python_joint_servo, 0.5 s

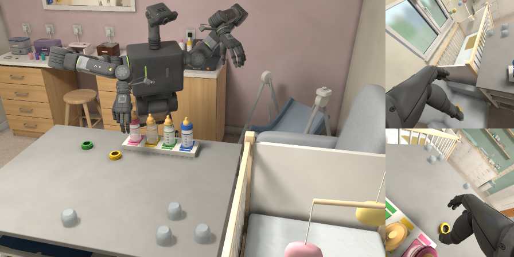R joints 136 49 -120 121 72 -75 90, 497 -221 153, -1 0 -100, 95 -31 -1, 73, tips 14 3 124, 24 90 125, 6 92 125, -10 40 65, -22 40 58. L joints 19 129 26 126 102 -67 63, 401 288 347, 17 3 -98, -96 -20 -18, 96, tips 15 12 123, 21 -106 124, 4 -106 125, -13 -107 122, -28 -104 102. Torso joints 187. Base. Camera 1852 -320 848, -85 24 -47, 29 96 -2
right.servo_j([2.365, 0.860, -2.089, 2.107, 1.258, -1.316, 1.571])
right.gripper.move(0.073)
right.move_thumb(0.014, 0.003, 0.124)
right.move_index(0.024, 0.090, 0.125)
right.move_middle(0.006, 0.092, 0.125)
right.move_ring(-0.010, 0.040, 0.065)
right.move_little(-0.022, 0.040, 0.058)
left.servo_j([0.340, 2.257, 0.461, 2.194, 1.788, -1.167, 1.094])
left.gripper.move(0.096)
left.move_thumb(0.015, 0.012, 0.123)
left.move_index(0.021, -0.106, 0.124)
left.move_middle(0.004, -0.106, 0.125)
left.move_ring(-0.013, -0.107, 0.122)
left.move_little(-0.028, -0.104, 0.102)
torso.move(0.187)
base.move(0.000, 0.000, 0.000)

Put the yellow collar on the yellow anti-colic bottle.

right.servo_j([2.178, 1.208, -2.160, 2.084, 1.154, -0.853, 0.829])
right.gripper.move(0.074)
right.move_thumb(0.014, 0.002, 0.124)
right.move_middle(0.006, 0.091, 0.125)
right.move_little(-0.021, 0.039, 0.060)
left.servo_j([0.341, 2.257, 0.461, 2.193, 1.788, -1.168, 1.092])
